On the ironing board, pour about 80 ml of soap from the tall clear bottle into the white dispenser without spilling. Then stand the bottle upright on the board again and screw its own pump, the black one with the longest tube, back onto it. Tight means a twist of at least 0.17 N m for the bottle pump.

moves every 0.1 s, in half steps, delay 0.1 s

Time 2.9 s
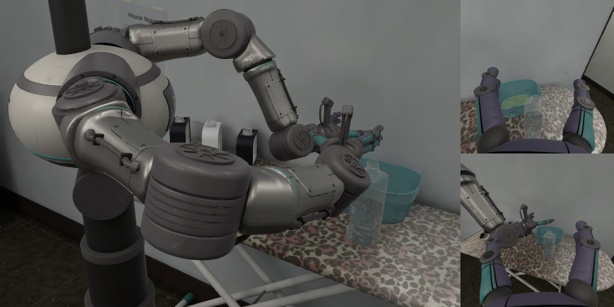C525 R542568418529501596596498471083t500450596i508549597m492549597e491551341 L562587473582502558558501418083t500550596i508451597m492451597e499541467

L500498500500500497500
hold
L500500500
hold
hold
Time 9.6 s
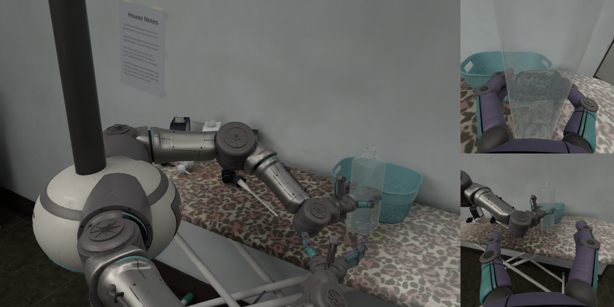C525 R542618418531500595595500469083t500450596i508549597m492549597e491603341 L572629483580501561561498420052t500532596i508469597m492470597e501605487

L429480565485514493500
L422496573482516493500
L422500573482516496500
L422502573482516496500
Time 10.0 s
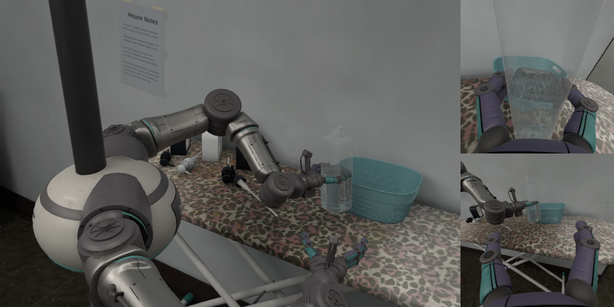C525 R542618419531500595595500469083t500450596i508549597m492549597e491603341 L557625497586503551551487415052t500532596i508469597m492470597e494593509

L423502574481514494500
L423502574481514494500
L423502574484516495500
L421502575484516495500
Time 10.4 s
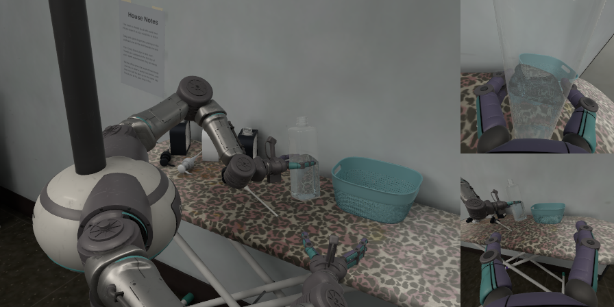C525 R542618419531500595595500469083t500450596i508549597m492549597e491603341 L541625512591506541541474413052t500532596i508469597m492470597e477591529

L421502575481516494500e336556561
L425502573481514494500
L426502572484514495500e320602501
L426502572482514493500e337598468
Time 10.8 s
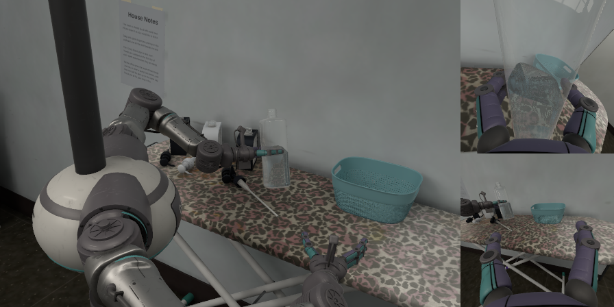C525 R542618419531500595595500469083t500450596i508549597m492549597e491603341 L525626528595507529529461413052t500532596i508469597m492469597e443602542

L421502575482514493500
L421502575482516493500
L421500575482516493500
L423500574481516494500
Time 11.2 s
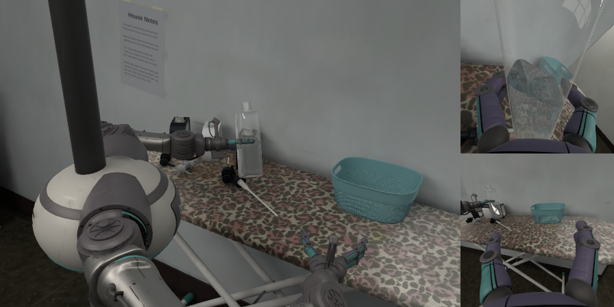C525 R542618419531500595595500469083t500450596i508549597m492549597e491603341 L509626543598505518518449416052t500532596i508469597m492469597e414618533

L423502574481516494500
L425502573481516494500
L426502572479516495500
L443504557475512496500
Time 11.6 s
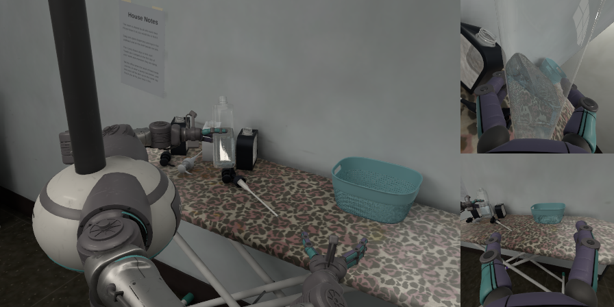C525 R542618419531500595595500469083t500450596i508549597m492549597e491603341 L493627559600503506506438422052t500532596i508469597m492469597e404621525

L464506539469508495500
L485506523466504498500
L497508512466502501500
L502508509466500501500
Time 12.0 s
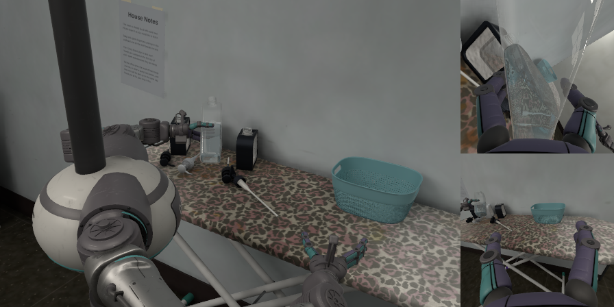C525 R542618419531500595595500469083t500450596i508549597m492549597e491603341 L486629567600501500501421438052t500532596i508469597m492469597e405620526

L502508509467500499500
L500508507467500499500
L500508503466500501500
L498506501468500501500
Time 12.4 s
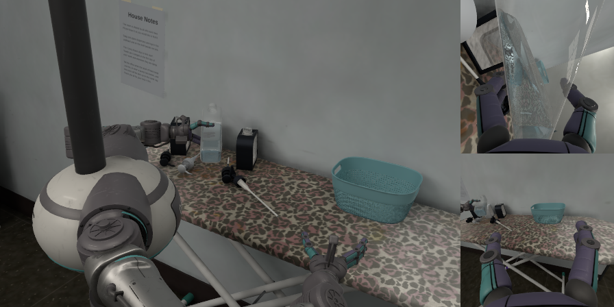C525 R542618419531500595595500469083t500450596i508549597m492549597e491603341 L486631569600501500501409459052t500532596i508469597m492469597e407619528

L500504500473500500500
L500502497480500500500
L500502497486500501500
hold
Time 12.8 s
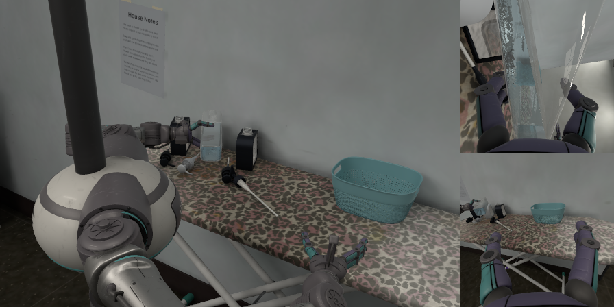C525 R542618419531500595595500469083t500450596i508549597m492549597e491603341 L486632569600502500501403476052t500532596i508469597m492469597e407617529

L500500500497500500500
hold
Lt500475494i500521496m500521496
hold
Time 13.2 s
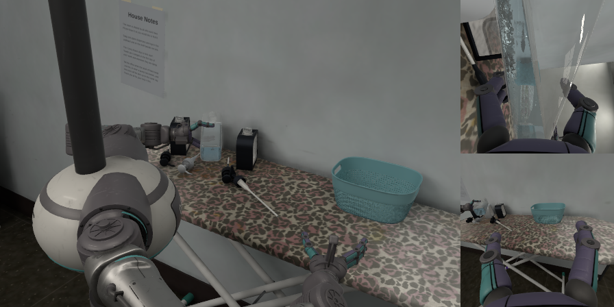C525 R542618419531500595595500469083t500450596i508549597m492549597e491603341 L486632569600502499501402478052t500532596i508469597m492469597e407617529

hold
hold
hold
hold
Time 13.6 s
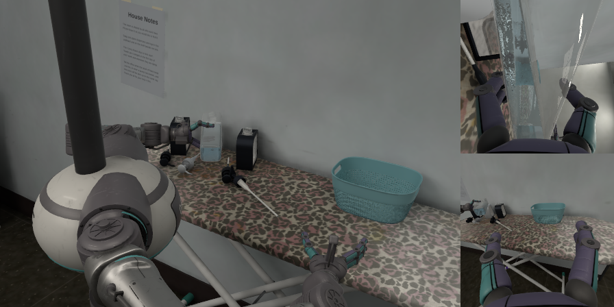C525 R542618419531500595595500469083t500450596i508549597m492549597e491603341 L486632569600502500501402478051t500531596i508468597m492468597e407617529

hold
hold
hold
hold
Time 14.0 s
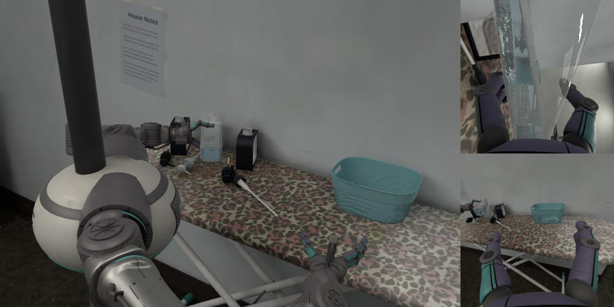C525 R542618419531500595595500469083t500450596i508549597m492549597e491603341 L486632569600502500501402478051t500531596i508468597m492468597e407617529

L497494500493500500500
L496490498487500500500
L499490498483500500500
L500492500483500500500
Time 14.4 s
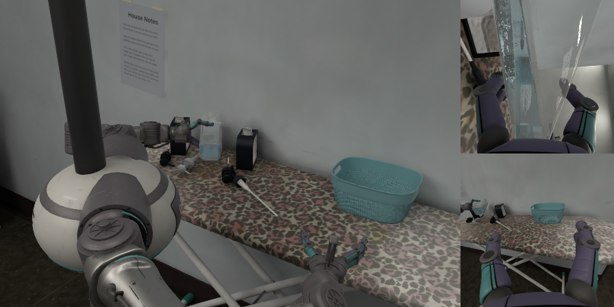C525 R542618419531500595595500469083t500450596i508549597m492549597e491603341 L485631568600501499501401484051t500531596i508468597m492468597e407616529

L500490500484500499500
L499486498486500501500
L499488498490500500500
L500494500494500499500
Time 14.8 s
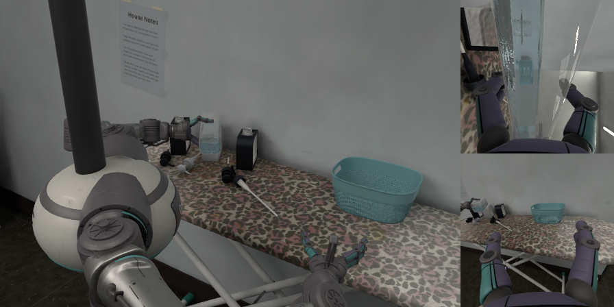C525 R542618419531500595595500469083t500450596i508549597m492549597e491603341 L485629568600502499502400495051t500531596i508468597m492468597e406614529

L500496500
hold
L500498500498500501500
L500498500
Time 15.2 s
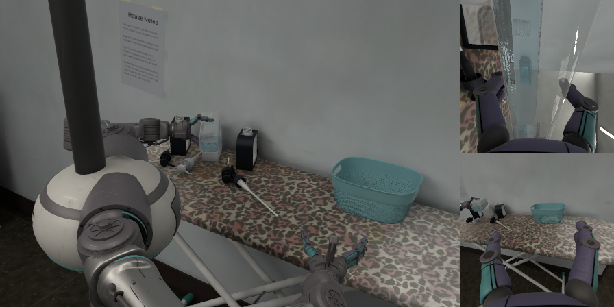C525 R542618419531500595595500469083t500450596i508549597m492549597e491603341 L485629568600501499501400497051t500531596i508468597m492468597e406614529

hold
hold
hold
hold
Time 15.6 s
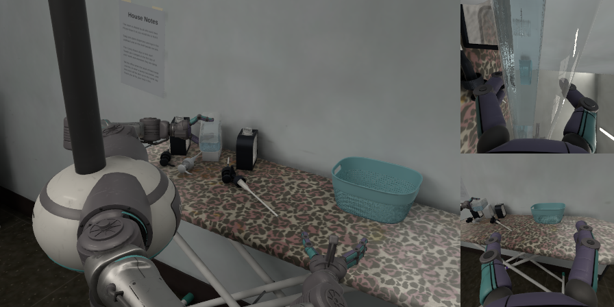C525 R542618419531500595595500469083t500450596i508549597m492549597e491603341 L486628568600502499502400498051t500531596i508468597m492468597e406614529

L500496500499500498500
hold
hold
L499498498498500501500
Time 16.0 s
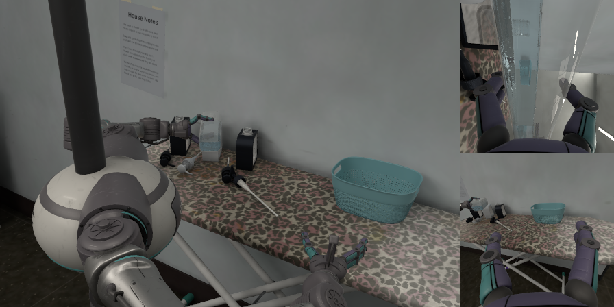C525 R542618419531500595595500469083t500450596i508549597m492549597e491603341 L486628568600501499501400498051t500531596i508468597m492468597e406614529

hold
L500498500
hold
hold
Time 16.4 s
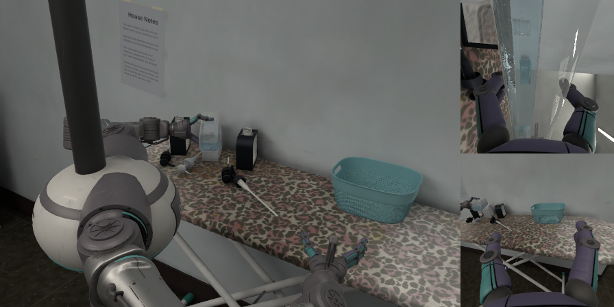C525 R542618419531500595595500469083t500450596i508549597m492549597e491603341 L486628568600502499502400499051t500531596i508468597m492468597e406613529

hold
L500496500
hold
L499498498497500500500
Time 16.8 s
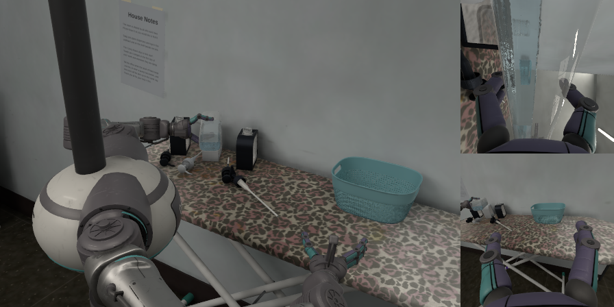C525 R542618419531500595595500469083t500450596i508549597m492549597e491603341 L486628568600502499502400499051t500531596i508468597m492468597e406613529

hold
L500498500
hold
hold
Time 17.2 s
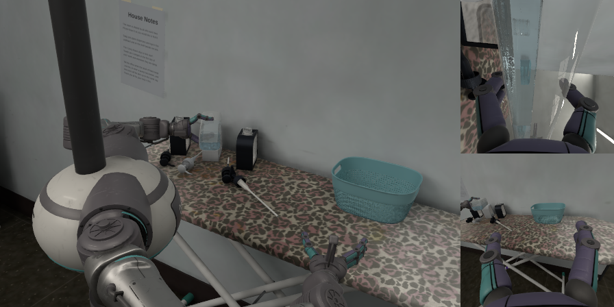C525 R542618419531500595595500469083t500450596i508549597m492549597e491603341 L486628568600501499501400500051t500531596i508468597m492468597e406613529

hold
hold
hold
L499496498
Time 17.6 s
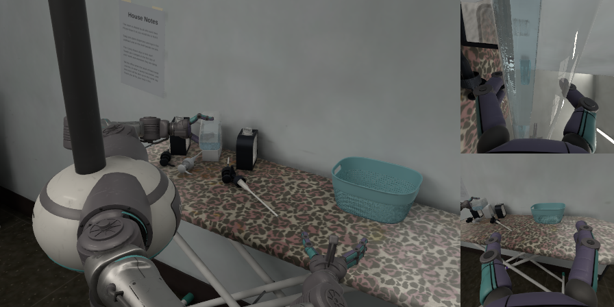C525 R542618419531500595595500469083t500450596i508549597m492549597e491603341 L486628568600501499501400500051t500531596i508468597m492468597e406613529

hold
L500498500497500500500
hold
L500498500
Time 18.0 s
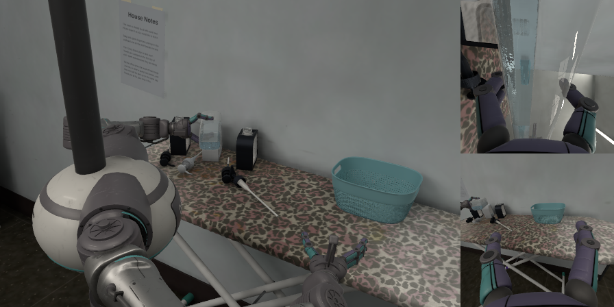C525 R542618419531500595595500469083t500450596i508549597m492549597e491603341 L485627568600501499501400501051t500531596i508468597m492468597e406613529

hold
hold
hold
hold
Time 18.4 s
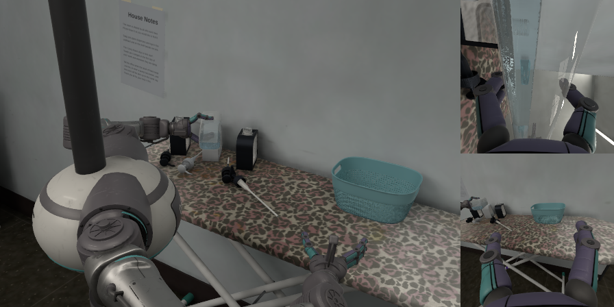C525 R542618419531500595595500469083t500450596i508549597m492549597e491603341 L485627568600501499501400502051t500531596i508468597m492468597e406613529

L500496500498500501500
L500496500497500500500
L500496500497500500500
hold
